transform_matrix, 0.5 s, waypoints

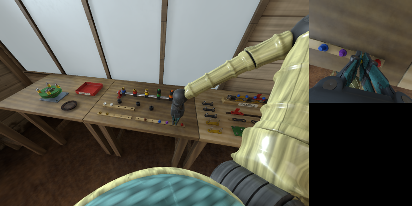R 510 -347 43, 1 0 -100, -54 -84 0, 7. Head -22 43. Camera 127 -32 666, 67 -28 -69, -38 -93 0
matrix: 0.844 -0.537 0.006 0.510 -0.537 -0.844 0.002 -0.347 0.004 -0.005 -1.000 0.043; gripper: 0.007
head: -0.389 0.755

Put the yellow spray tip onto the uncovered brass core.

matrix: 0.960 -0.282 0.005 0.580 -0.282 -0.960 -0.002 -0.333 0.006 0.001 -1.000 0.113
head: -0.383 0.753
